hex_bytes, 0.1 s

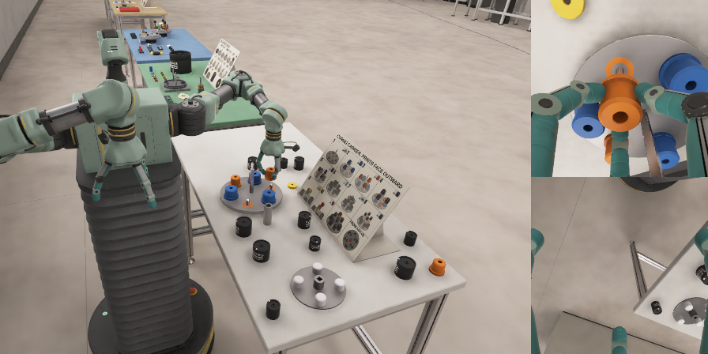R -309 544 809, 0 100 0, 93 0 37, 142, tips 0 -82 147, 71 41 147, -71 41 147. L 62 768 1313, 0 100 0, 42 0 -91, 33, tips 0 24 146, 20 -12 146, -22 -12 146. Base. Camera 866, 3 52 86, 100 -5 0

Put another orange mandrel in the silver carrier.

7E081780A80580780000080080080080080080080080080081181B80C8077FB800E0780080080080080080080080080080C809800
